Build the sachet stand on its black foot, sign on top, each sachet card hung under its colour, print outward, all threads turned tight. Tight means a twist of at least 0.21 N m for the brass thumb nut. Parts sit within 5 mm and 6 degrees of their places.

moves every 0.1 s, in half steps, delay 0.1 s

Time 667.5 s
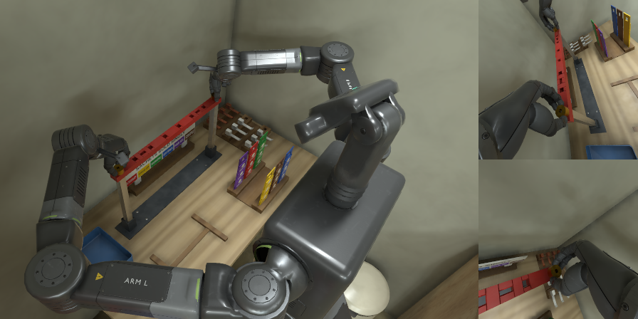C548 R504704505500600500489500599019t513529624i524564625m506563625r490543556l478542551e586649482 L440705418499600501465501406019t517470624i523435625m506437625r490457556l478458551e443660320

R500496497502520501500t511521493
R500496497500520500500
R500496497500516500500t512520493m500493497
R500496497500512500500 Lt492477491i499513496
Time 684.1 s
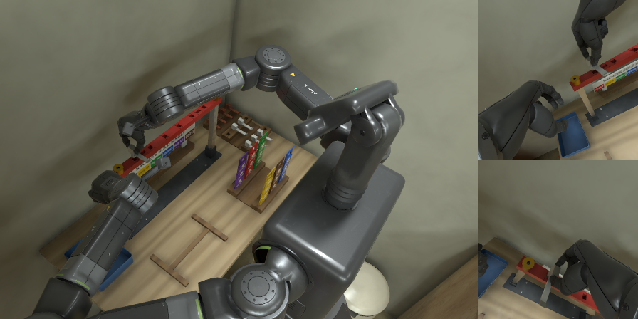C548 R448696430495600493419500559008t515531624i515562625m506545563r490543556l478542551e539644462 L446702392499598522580514441031t515477625i524430625m506430625r490460566l478461559e445660290

hold
hold
hold
R503500500
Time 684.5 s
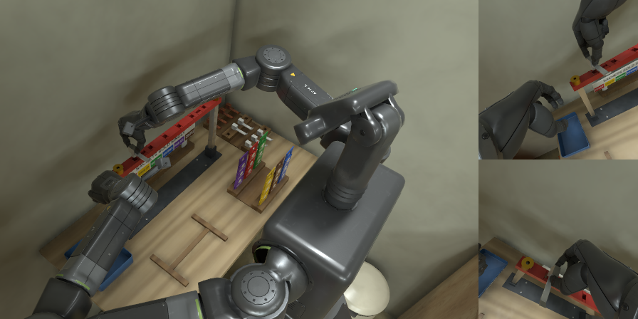C548 R449697431495600493419500559008t515531624i515562625m506545563r490543556l478542551e539644462 L446702392499598522580514441031t515477625i524430625m506430625r490460566l478461559e445660290

R503504500
R504506498498498499500
R504508498
R504508501
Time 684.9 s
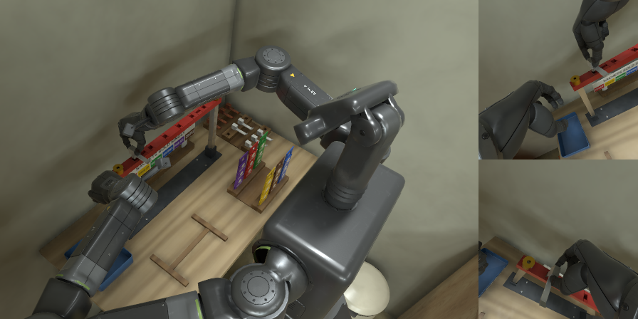C548 R449698430496600492419501559008t515531624i515562625m506545563r490543556l478542551e539645462 L446702392499598522580514441031t515477625i524430625m506430625r490460566l478461559e445660290

R504510501
R503508500
R503508500
R503508500
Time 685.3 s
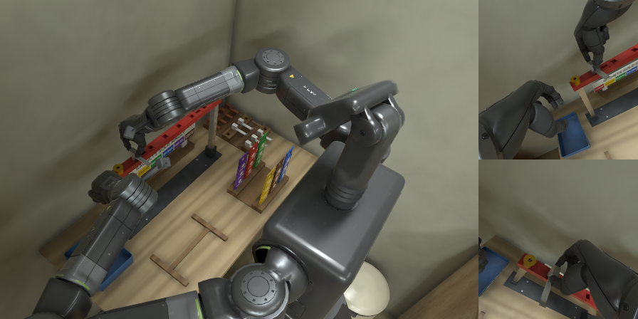C548 R449700430496600492419501559008t515531624i515562625m506545563r490543556l478542551e539647462 L446702392499598522580514441031t515477625i524430625m506430625r490460566l478461559e445660290

R504510501
R503510502
R503510502
R503508500
